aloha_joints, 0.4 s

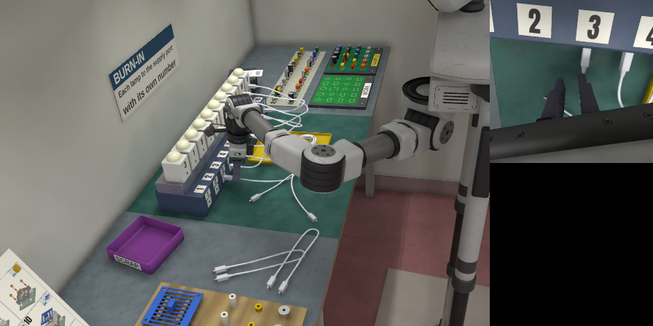R joints -61 98 87 106 91 87 115, 759 77 62, 16 6 -98, 34 -94 0, 20. Torso joints 560. Base. Camera 209 1192 926, 35 -75 -56, -93 -34 -13
[-1.062, 1.705, 1.515, 1.848, 1.588, 1.515, 2.007, 0.18, 0.560, 0.000, 0.000, 0.000]

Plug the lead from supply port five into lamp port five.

[-1.110, 1.727, 1.523, 1.914, 1.580, 1.547, 1.699, 0.18, 0.560, 0.000, 0.000, 0.000]
